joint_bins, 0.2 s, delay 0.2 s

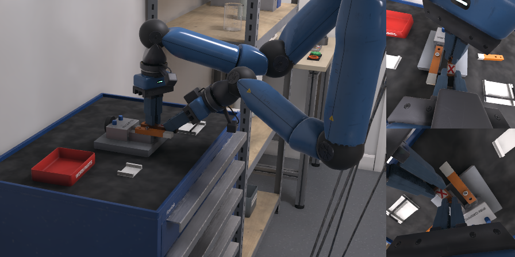R joints -27 35 73 0 -108 56, 576 31 71, 0 0 -100, 50 87 0, 9. L joints -34 -4 112 -29 -64 36, 524 32 64, 79 -1 -62, -1 -100 0, 17. Torso joints 802. Base. Camera 19 1482 639, 28 -89 -35, -95 -31 4

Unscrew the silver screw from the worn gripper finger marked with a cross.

128 128 128 128 128 44 1 128 128 128 128 128 128 1 128 128 128 128
